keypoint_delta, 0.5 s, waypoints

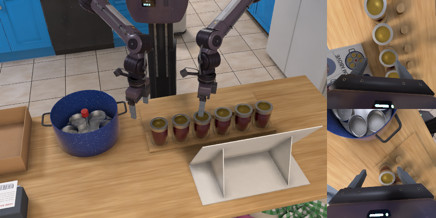R -120 928 1077, 0 100 0, 43 0 90, 90. L 126 935 1082, -10 99 -13, 16 15 98, 80. Base. Camera 1115, -2 66 75, 100 3 0

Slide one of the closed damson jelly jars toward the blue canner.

R509490504617500515383501485 L474519586389481418498451439 B500500500
